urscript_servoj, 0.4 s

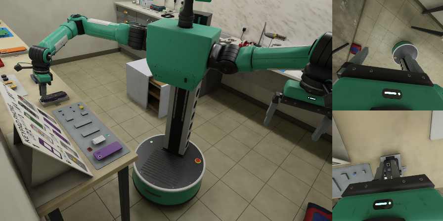R joints 106 89 -114 109 -99 75 -138, 486 -558 921, 17 -6 -98, -37 -93 0, 19. L joints 148 68 -131 95 111 -103 22, 512 496 1191, 0 0 -100, 0 -100 0, 110. Torso joints 617. Base. Camera 1050 346 1521, -75 -30 -58, -43 90 9
servoj([1.8575, 1.5540, -1.9944, 1.8951, -1.7303, 1.3016, -2.4008]) # right
rq_move(210) # right
servoj([2.5823, 1.1808, -2.2784, 1.6553, 1.9296, -1.7945, 0.3853]) # left
rq_move(0) # left
set_torso([0.617])
set_base([0.000, 0.000, 0.0000])

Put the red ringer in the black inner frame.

servoj([1.8565, 1.5176, -1.9683, 1.9169, -1.7128, 1.3340, -2.3577]) # right
rq_move(194) # right
servoj([2.5811, 1.1800, -2.2787, 1.6539, 1.9297, -1.7937, 0.3844]) # left
set_base([0.000, 0.000, 0.0002])
